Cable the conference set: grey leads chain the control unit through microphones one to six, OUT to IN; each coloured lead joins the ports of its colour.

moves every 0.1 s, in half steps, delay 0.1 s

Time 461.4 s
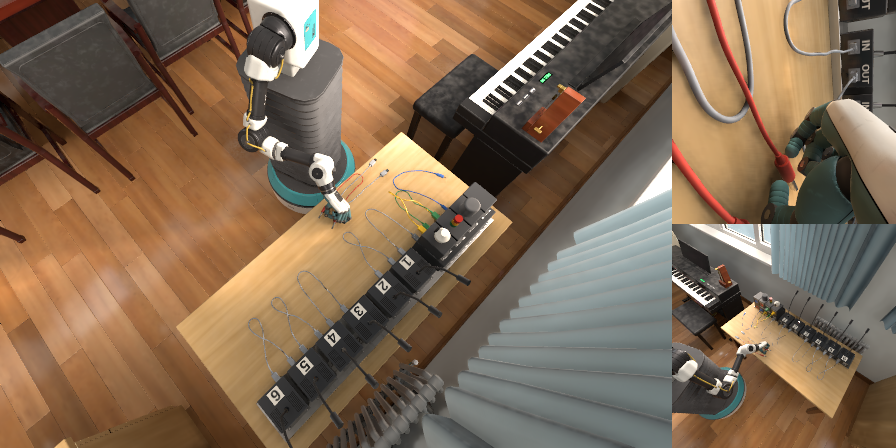C569 R501799369476580444592500461010t518530606i518565608m506543575r490540566l479539560e422763444

Ri500495500
Rt500501500
Rt500502500i501495500
Rt500503500i501495500
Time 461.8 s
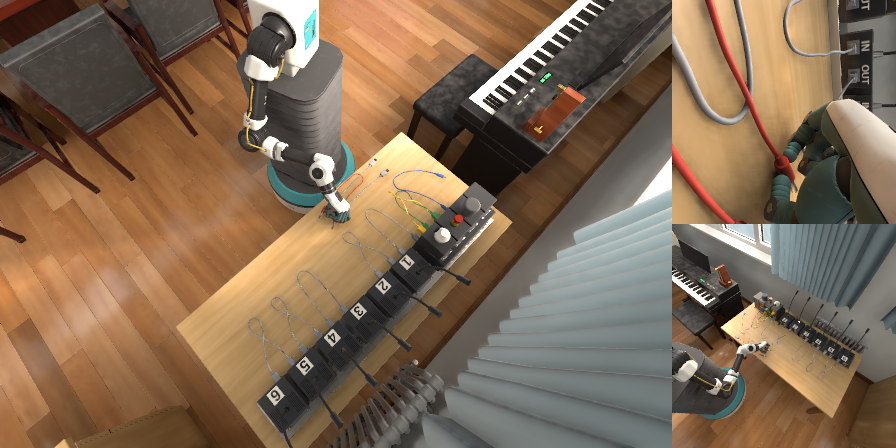C569 R501799369476580444592500461004t518533606i518560608m506543575r490540566l479539560e422763444

R498498501t500503500
R500488503500500500500t500500499i500499499m500500499
R503472508500496500500t501505497i501495497m500500497r500500498l500501498
R520448522500478500500t501508495i501492495r500500497l501500497
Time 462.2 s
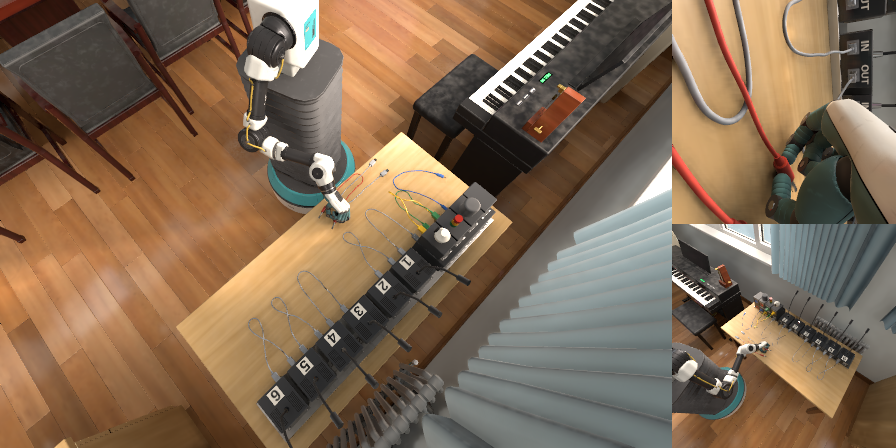C569 R501798369476580445592500461002t517534606i519558608m506543574r490540566l479539560e421762443

R538432537500460500500t501504498i501496498m500500497r500500497l501501497
R552432549500444500500t500502499m500500497r500500497l501501497
R560438554500436500500t500503499m500500497r500500497
R561446555500432500500t500504498i500495497m500500497r500500497l500500498
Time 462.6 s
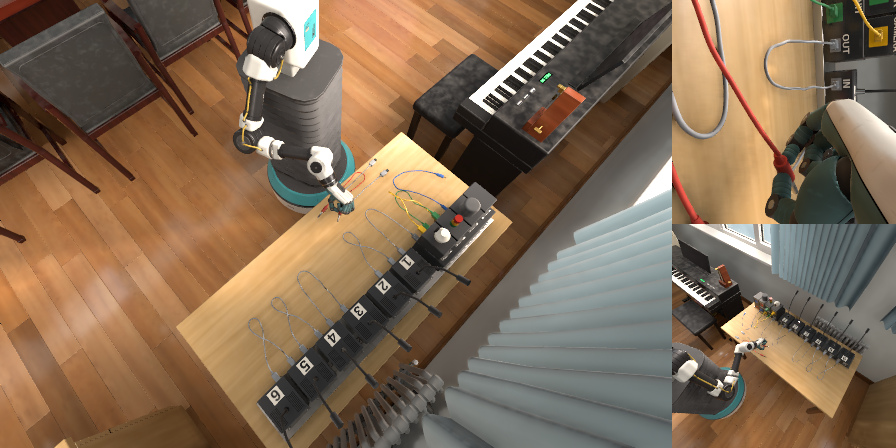C569 R509787375492580440599500487002t518534606i519558607m506543570r490540562l479540556e417757437

R560450554500432500500t500506497i500494497m500500497r500500497l500500498
R560452554500432500500t501507497m500500497l500500498
R560456551502432499500t501508496i502492496m500500497r500501498l500501498
R564462553502430499500t501509496i502491495m500500497r500501498l500501498
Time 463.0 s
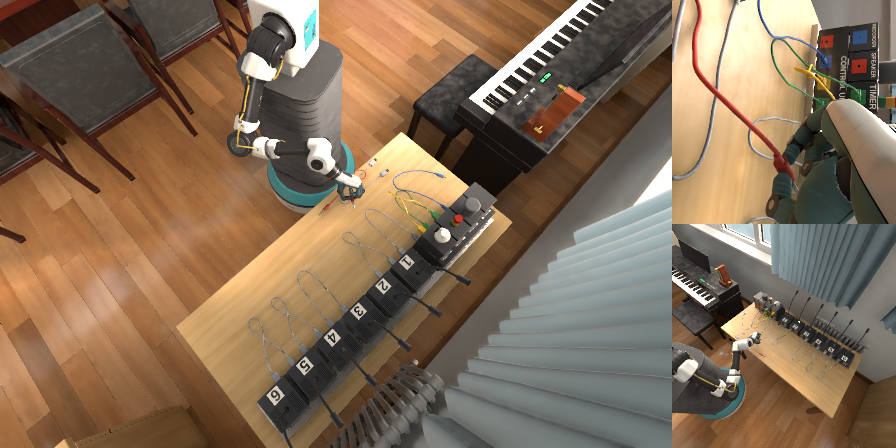C569 R521778385518579442595501530002t518534606i518558607m506543566r490540558l479540553e416751428

R564468553503432500500m500501498
R566478556503432500500t501511495i501489494r499501499l500501499
R570488558503432500500m500501499
R574500560500432500500
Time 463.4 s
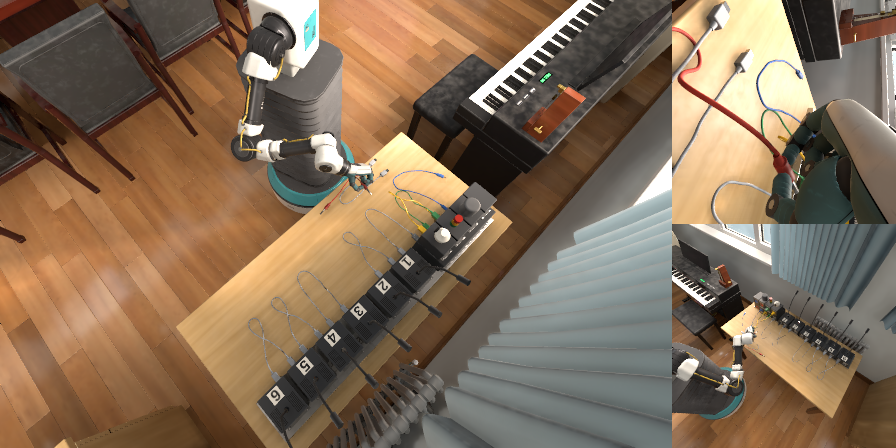C569 R533773396541580456573501568002t518534606i518558608m506544563r490541557l478542551e428752424

R576508564500432500500r500502499
R578516565500432500500
R579522567502430499500
R580526566500432500500
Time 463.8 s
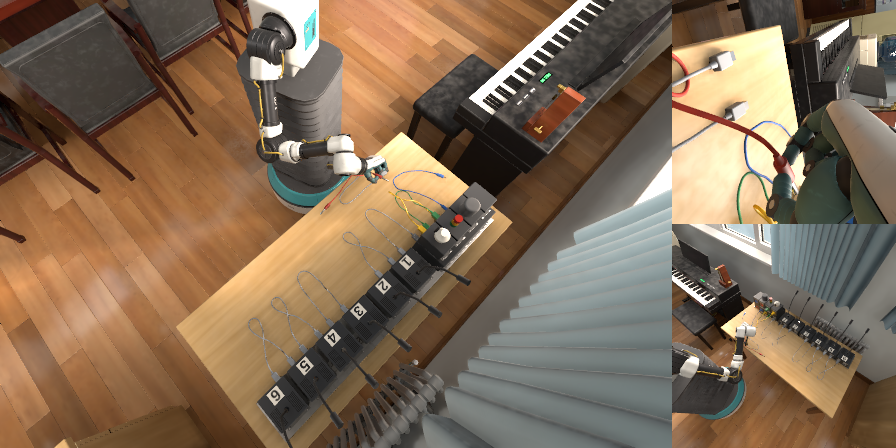C569 R548776409556580478536501593002t517534606i518558608m506545563r490543556l478542551e452760431

R580526566500432500500
R580528569500434500500
R579530571500436500500
R573538576500446500500
